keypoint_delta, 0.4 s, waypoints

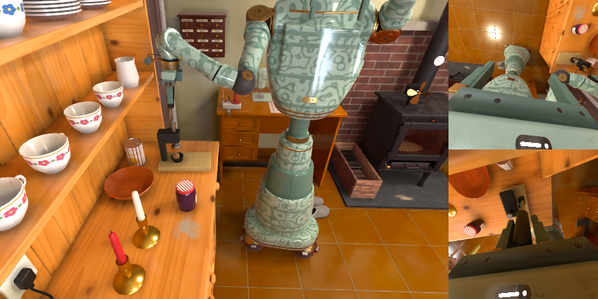R -205 417 937, -8 100 0, -1 0 100, 34. L 290 96 743, 0 100 0, -99 0 16, 110. Camera 705, 0 58 82, 100 -1 0

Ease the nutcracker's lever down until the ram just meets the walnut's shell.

R500500499499500505499500496 L500500500
